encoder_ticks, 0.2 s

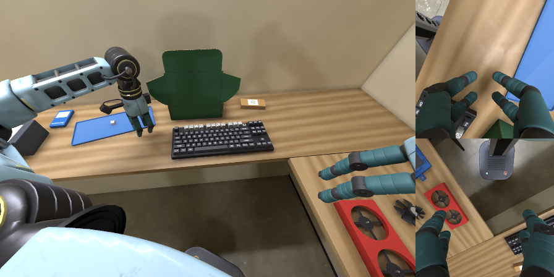R joints 117 51 -72 127 129 -108 -4, 284 -151 1255, 0 0 -100, 0 100 0, 112, tips 19 -66 131, 19 66 131, -19 66 131, -19 -66 131. L joints 103 87 -100 114 -88 98 89, 379 406 1065, -8 4 -100, 47 88 -1, 22, tips 19 19 131, 19 -19 131, -19 -20 131, -19 20 131. Torso joints 779. Base. Camera 122 33 1475, 58 27 -77, 42 -91 0
3384,2629,1226,3495,3519,817,1997,112,19,-66,131,19,66,131,-19,66,131,-19,-66,131,3225,3038,905,3344,1046,3159,3056,22,19,19,131,19,-19,131,-19,-20,131,-19,20,131,779,0,0,2048

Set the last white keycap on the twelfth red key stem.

3384,2629,1226,3495,3518,816,1997,112,19,-66,131,19,66,131,-19,66,131,-19,-66,131,3213,3057,916,3209,1056,3209,3212,22,19,19,131,19,-19,131,-19,-19,131,-19,20,132,779,0,0,2048
